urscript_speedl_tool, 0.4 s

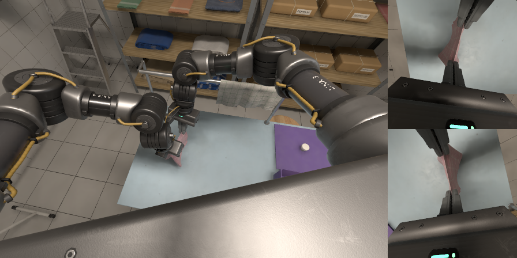R -47 637 360, -9 98 -18, -92 -1 40, 3. L -86 635 274, 8 97 22, 92 1 -39, 2. Base. Head -12 60. Camera 796, 0 87 50, 100 0 0

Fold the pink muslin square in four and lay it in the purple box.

speedl(in_tool([0.019, -0.006, -0.086, -0.15, 0.00, 0.27]), a=5) # right
rq_move(243) # right
speedl(in_tool([0.021, -0.019, -0.086, 0.00, 0.07, 0.29]), a=5) # left
rq_move(255) # left
set_base([0.000, 0.000, 0.000])
set_head([0.00, 0.00])
